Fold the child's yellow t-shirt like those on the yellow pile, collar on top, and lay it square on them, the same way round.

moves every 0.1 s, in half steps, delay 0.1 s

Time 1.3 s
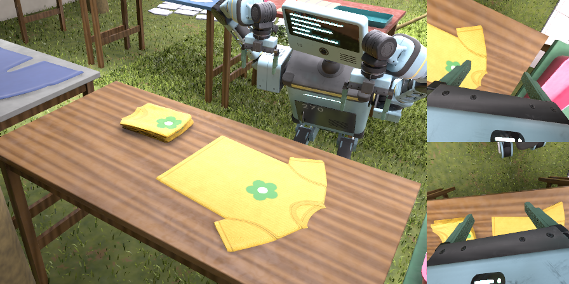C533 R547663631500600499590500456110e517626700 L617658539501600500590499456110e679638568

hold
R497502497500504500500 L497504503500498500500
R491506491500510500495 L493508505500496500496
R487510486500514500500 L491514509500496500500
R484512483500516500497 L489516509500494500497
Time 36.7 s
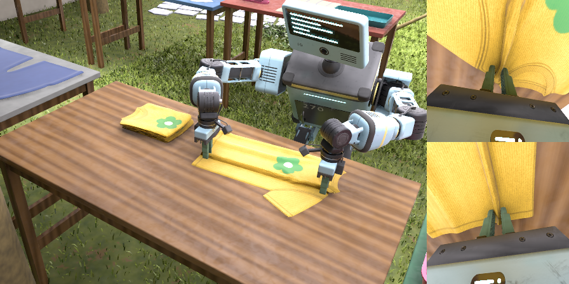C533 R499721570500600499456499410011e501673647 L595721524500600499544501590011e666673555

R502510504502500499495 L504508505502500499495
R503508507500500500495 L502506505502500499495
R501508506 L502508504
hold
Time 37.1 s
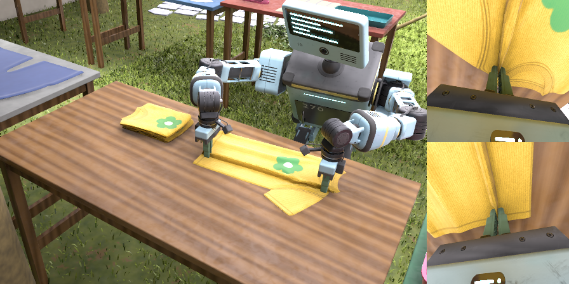C533 R500721571500600499456499410004e501673648 L595721525500600499544501590005e667673555

R499508503
L501508502501500497490
hold
hold
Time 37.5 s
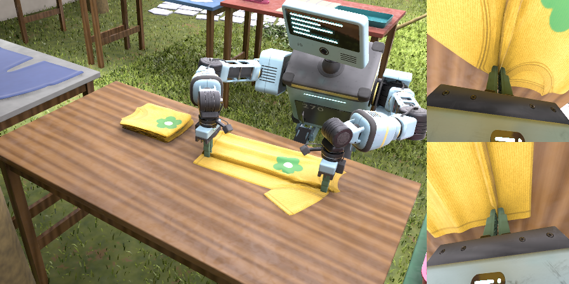C533 R500721571500600499456499410004e500673648 L595721525500600499543501590004e667673555

L500506500500500500500
hold
hold
R499504503503500501500 L501502502
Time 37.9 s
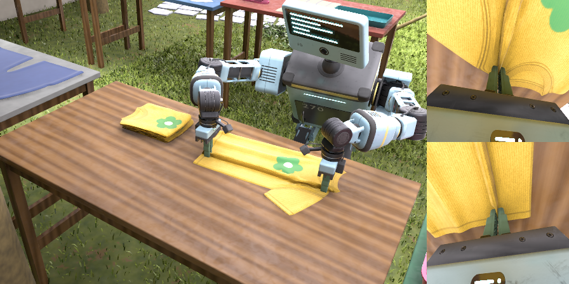C533 R500721571500600499456499410004e500673648 L595721525500600499543501590004e667673555

R500500504 L502496504502502499500
R501494506 L502490505
R501488506502500499500 L502484505
R503482507 L503478507
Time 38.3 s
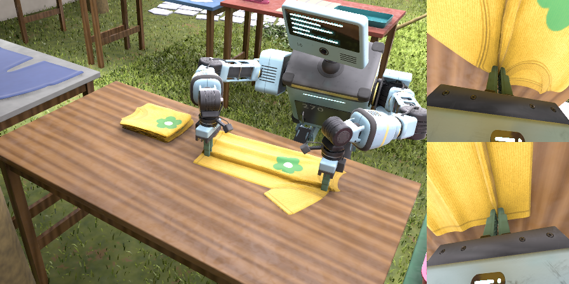C533 R500719572500600500456500410004e500672649 L596720526500600500544500590004e667672555

R503480507 L506478508502500499500
R504478509 L506478508
R505478511 L505476511
R506476513 L506474513
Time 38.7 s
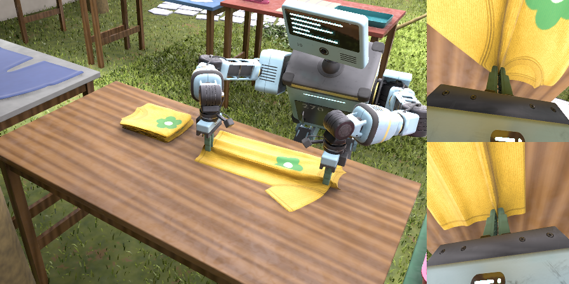C533 R501715574500600501456501410004e500670650 L597714528500600500544500590004e669670555

R507476516 L509472516
R508474518 L510472517
R508474518 L510472522
R509474520e494496511 L511470524500498500500
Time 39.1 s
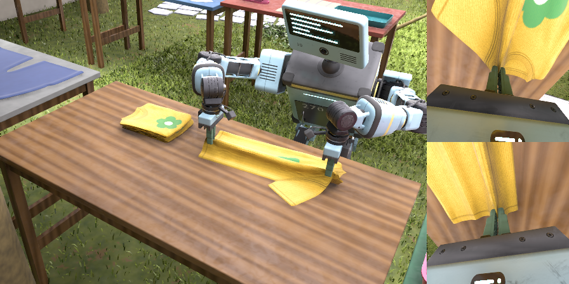C533 R503709578500600501456500410004e499667654 L599708532500600500544500590004e671667555

R511474524502498499500 L512470523
R511474524 L513470525
R511472526 L512468527
R511472526 L512468527
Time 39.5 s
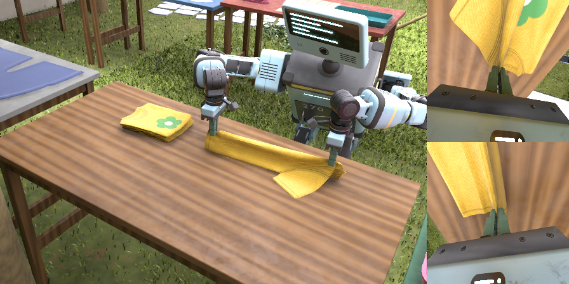C533 R505703583500600501457501410004e498665657 L602701538500600500543500590004e675663556

R511472526e499476522 L512468527
R513474525e500474524 L514468527
R512474527 L515470528
R512474527 L513468529
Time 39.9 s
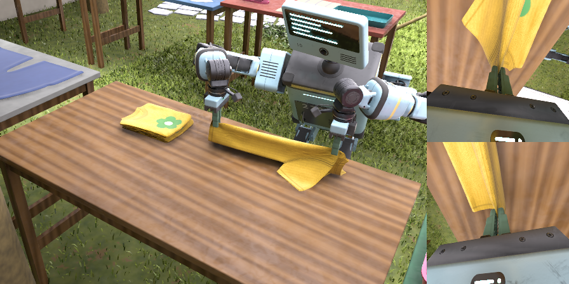C533 R508697589500600501457501410004e497661662 L605695544500600500543500590004e678660556

R512476527e502474523 L512470527
R511476526 L513472525
R512478527501500502500 L514472527
R513480525 L511472526
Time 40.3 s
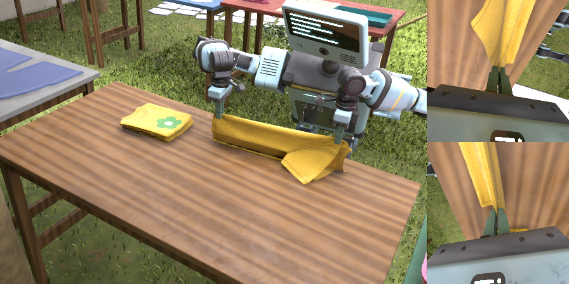C533 R511692595500600501457501410004e497657667 L607688549500600500543500590004e681657558

R513482525e503478523 L511474524502500499500
R511482524 L512474521
R510484522 L512476521e510480509
R509486520 L509478520e510482509
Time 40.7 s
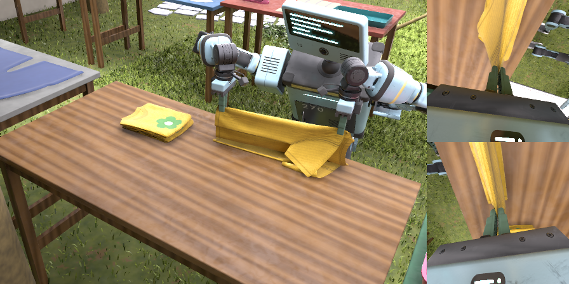C533 R513688600499600501457501410004e498654672 L610683554500600500543499590004e682653559

R509488520e502488519 L509478520
R508490518e504484518 L507480516
R509490516e503486516 L506480515
R508492514 L506484513
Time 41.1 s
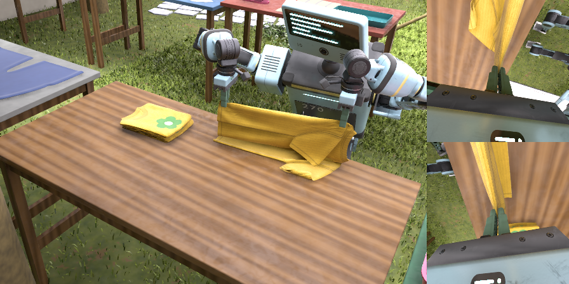C533 R515686604500600501457501410004e498651675 L612678558500600500543499590004e684651560

R506492513500502500500 L505486511
R505494511 L504490509
R504496509 L504490509500502500500
hold
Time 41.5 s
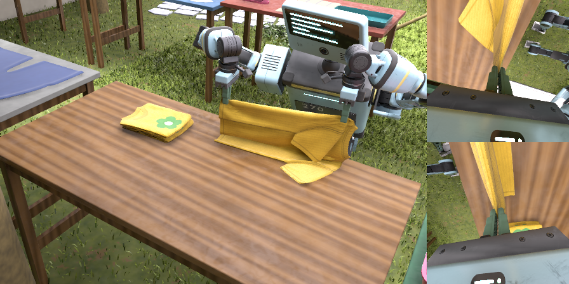C533 R517685606500600501456501410004e498650677 L612676560500600500544499590004e684649561

hold
hold
hold
hold
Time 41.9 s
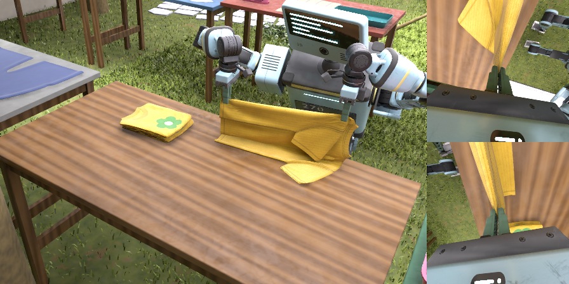C533 R517685606500600501456501410004e498650677 L613675560500600500544499590004e684649561

hold
hold
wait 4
R503502507499498498500 L504502509500498500500
R508504512497498499500 L507502516
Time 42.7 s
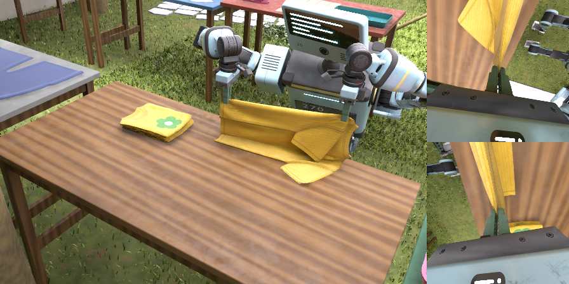C533 R517685607500600501457501410004e498651678 L613676561500600500543499590004e685649561

R508504512 L507502516500498500500
R505504511 L508504514
R504508509500498500500 L508504512501498502500
R503508507 L505504511
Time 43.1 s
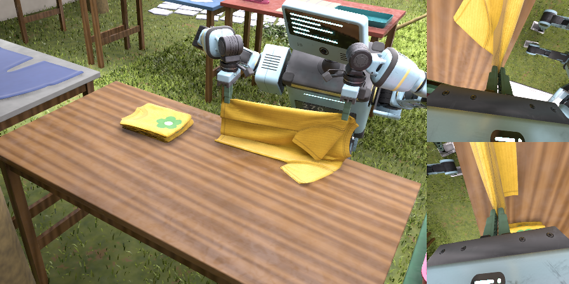C533 R518686609500600500458500409004e497651680 L615676564500600500542500591004e687650561

R502508505 L503504507
R502508504 L502506504
R499510498 L499506498
R498510495 L498504495
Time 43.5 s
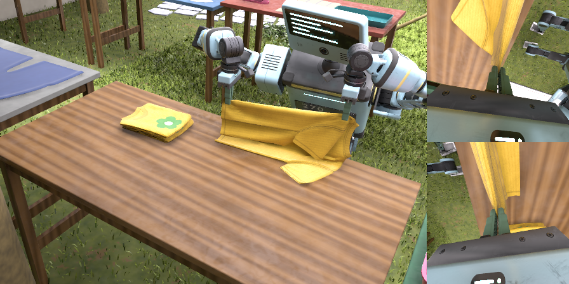C533 R519688610500600500458500409004e497652681 L615678565500600500542500591004e687650561

R495512489 L492504488
R494512485 L490506483
R492512482500502500500 L491506480
R492514482 L490506478499502498500
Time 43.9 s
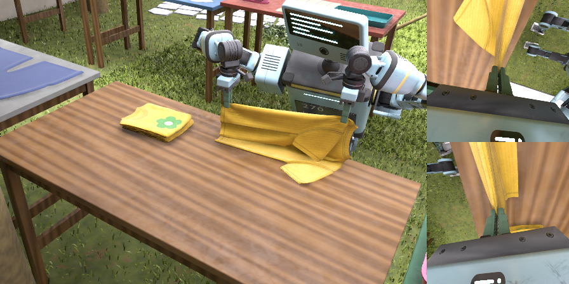C533 R517691607500600500458500409004e497653679 L613679562500600501542500591004e686651560

R493514484 L490508478
R493514484 L489512481498502501500
R494512485498502501500 L491516480
R494512485 L491518480500502500500
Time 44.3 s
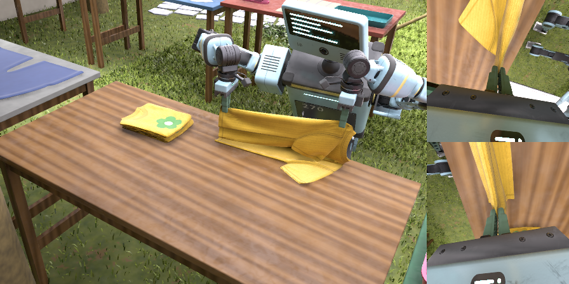C533 R516694603500600500457500410004e497653677 L611681557500600500543500590004e684653559

R492514486500502500500 L490522478
R492516486500502500500 L490526478500502500500
R492514488500502500500 L491528480
R494512487500502500500 L491528480500502500500
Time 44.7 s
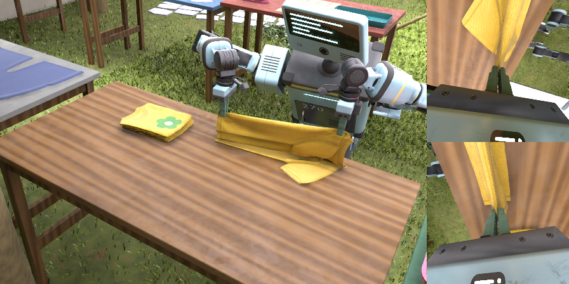C533 R514697600500600500456500410004e497654675 L609687553500600500544500590004e682656558

R494512487500502500500 L491530480500502500500
R492514488500502500500 L491530480500502500500
R492512486 L493530484
R492512486 L494528485
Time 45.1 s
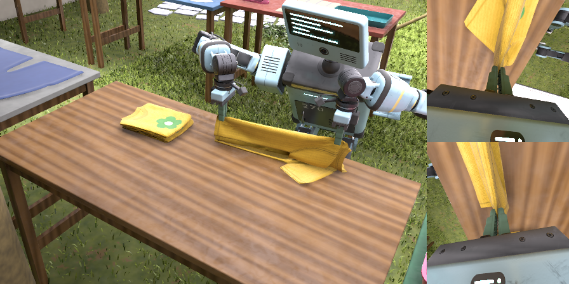C533 R512699597500600500454500411004e497654672 L607693549500600500546500589004e681659556

R494510487e499510487 L495530485
R494510487 L494530487e499506498
R494510485 L495530489e501508497
R492510486 L495526489
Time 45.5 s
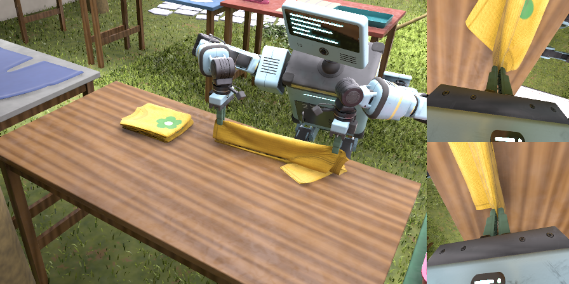C533 R511702594500600500454500411004e497656670 L606700546500600500546500589004e681662556

R491510484 L494524487
R492510482 L494520485500498500500
R490510478500498500500 L492516482
R490510478 L491514480
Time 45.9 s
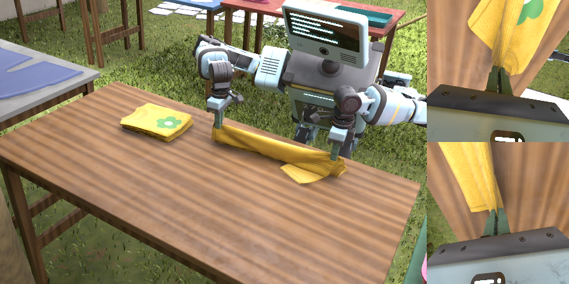C533 R509704591500600500455500411004e498656666 L604704543500600500545500589004e679664555

R488510477 L491512480
R487508475 L491510480500498500500
R489510476 L489512481
R490512478498498501500 L489514481
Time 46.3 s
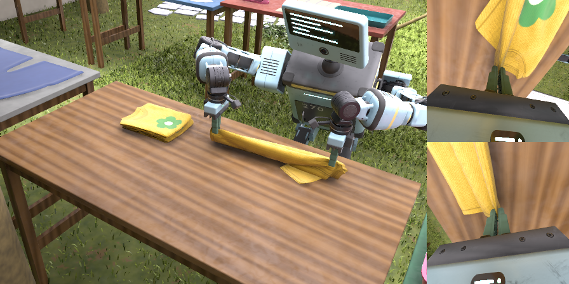C533 R507706585500600500455500411004e499657662 L602707538500600500544500590004e676666555

R490514478 L491514480
R488514479 L492516482
R491516480 L492518482
R491518480 L492518482
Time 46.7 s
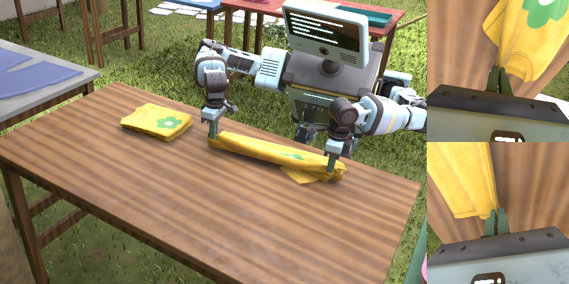C533 R504709581500600500456500410004e500658658 L600710534500600500544500590004e674668555

R491518480 L492518482
R490518483 L492518482
R492518482 L492518482
R492516482 L493516484
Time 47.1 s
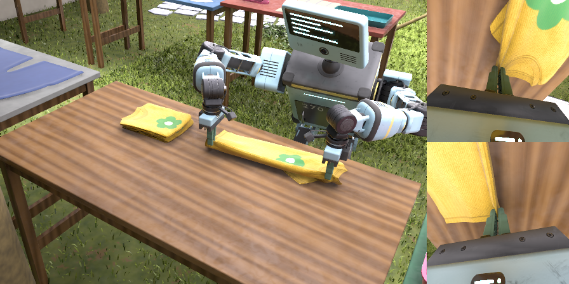C533 R502713577500600500456500410004e501660654 L598714530500600500544500590004e671670554

R493514484e503516481 L493514484
R491514484 L493514484
R490516483500498500500 L491514484
R493514484 L491514484500498500500
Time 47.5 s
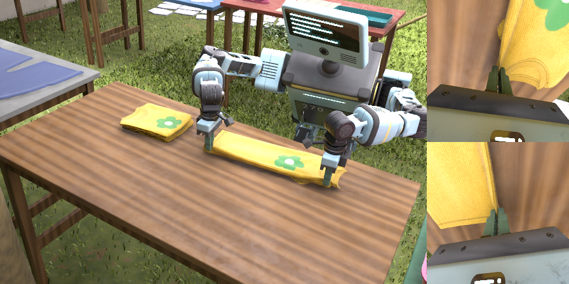C533 R500716573500600500457500410004e502663650 L596717527500600500544500590004e668672555

R493514484500500500500 L494514485
R494512485 L494512485
R496508491 L496506491
hold
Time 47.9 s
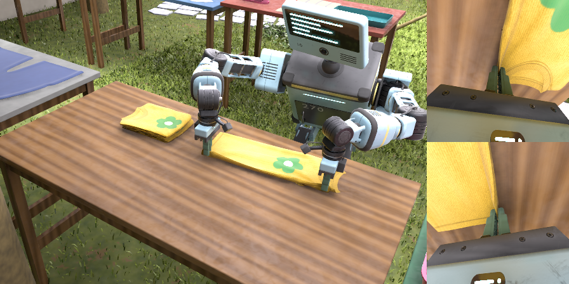C533 R499719570500600500457500410005e504664647 L595720524500600500543500590004e665673555

hold
hold
hold
R498500496500500500509 L498500496500500500510
R498500495500500500516 L498500495500500500516
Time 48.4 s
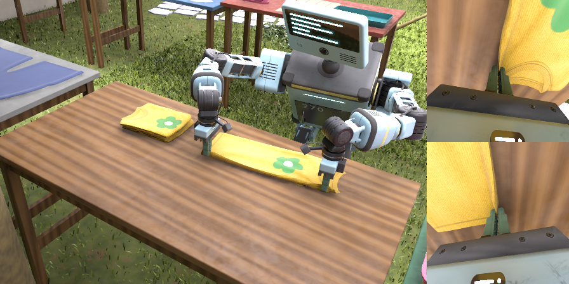C533 R499719570500600500457500410006e504664647 L595719524500600500543500590004e665673555

R498500495 L498500495
R496498495500500500508 L498500495500500500508
R495498493 L497498493
R497500493500500500507 L495498493500500500508
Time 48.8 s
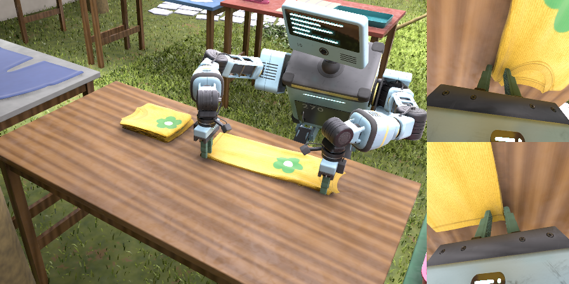C533 R498718569500600500457500410029e505665645 L595719523500600500543500590028e664673555

R497500493 L496500495
R498496495e501508493 L498498495
R500488496e499512494 L499490494
R499480498500500500505e498512496 L498480496499500498504
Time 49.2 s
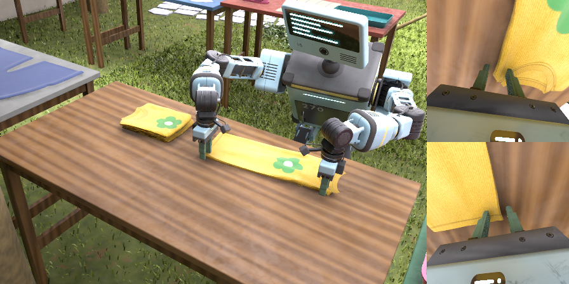C533 R498718567500600500457500410036e505666644 L594719521500600500543500590036e662673556

R497474499e498512496 L500472500
R498470501500502500500e498512496 L501468502500502500503
R501468502e501502497 L501468502
R502470505500500500505e499500498 L502472505
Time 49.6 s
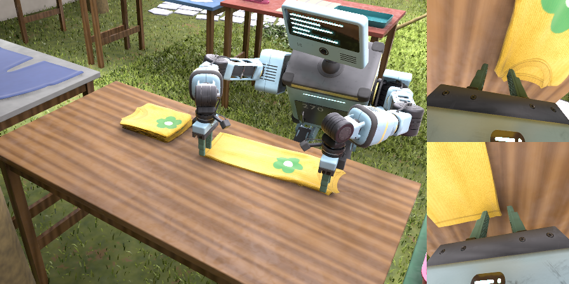C533 R498712567500600500456500410041e505668643 L594713521500600500544500590043e661670557

R506470508e499490503 L504468509
R506472513e498486505 L506470513498500501504
R506474513 L506474513
R505478511 L505478511
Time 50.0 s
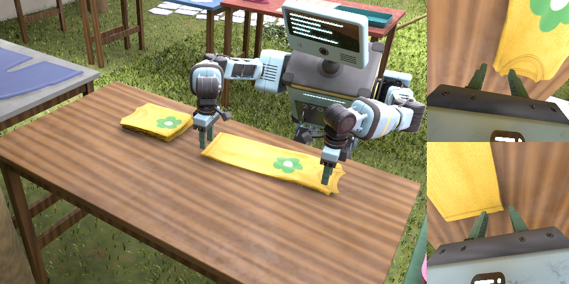C533 R499706569500600500456500410046e505666645 L595706523500600499544501590047e663667557

R503488507 L503488507
hold
R500500500
L500500500
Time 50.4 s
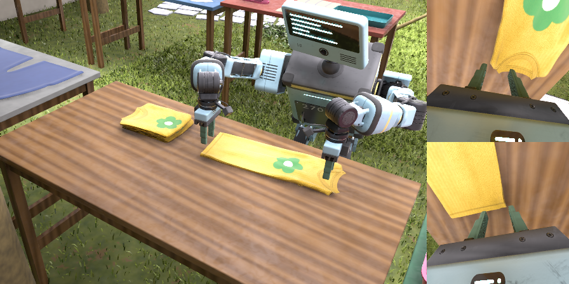C533 R499703571500600500456500410046e504665646 L595704524500600499544501590047e664666557

R500498500 L500498500
R500492500e505480502 L500492500e497490503
R501482502e511456504 L500482500e496482506
R501468502e512452503 L501468502e495474509
R503460501e508472499 L501460502e493468510
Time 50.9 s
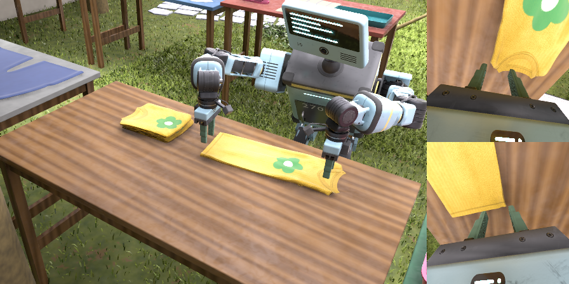C533 R499700571500600500456500410046e506658647 L595701524500600499544501590047e663662558

R503452501498500501500e501494493 L501454502e491464510
R500440504e502484499 L500452500e490462513
R499434507496500502500e505460507 L500454500e492460512
R503430507495500504500e508446512 L500456500e492456512
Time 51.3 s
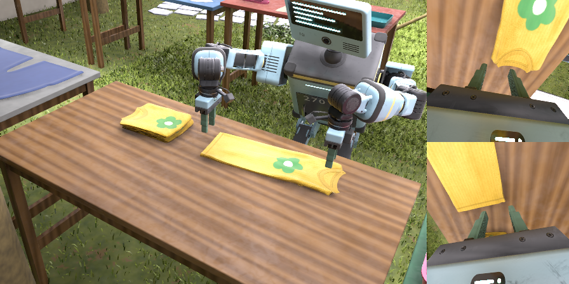C533 R500688572500600498456498410046e507652647 L595691525500600499544501590047e661654561

R505440507e505450511 L500462500e494462511
R504442505496500502500e505452511 L500462500e493462510
R502434505496500502500e506446513 L499456498e492458512
R501432508495500502500e506444513 L500454500e492456512
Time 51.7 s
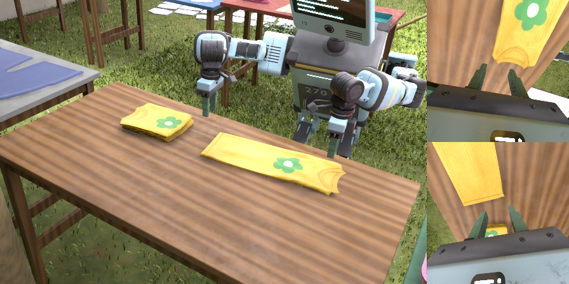C533 R500674573498600495456495410046e508641649 L595681525500600499544501590047e660645564

R502446505e505454511 L500464500e493464510
R502448505496500502500e504456509 L500464500e495464509
R502446504496500502500e504454509 L499464498e495464509
R502438505496500502500e506450508 L500458500e493462510
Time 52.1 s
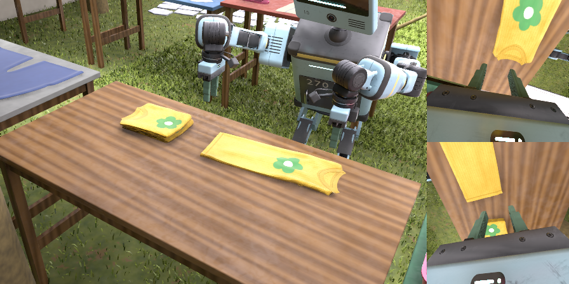C533 R501661574496600492456491410046e509631651 L595673525500600499544501590047e658637566

R502434505496500502500e506446508 L500456500e491458510
R504434505495500502500e505446511 L500454500e491456510
R503434507495500502500e505446511 L500458500e491458510
R502440505496500502500e504452509 L500464500e493462510
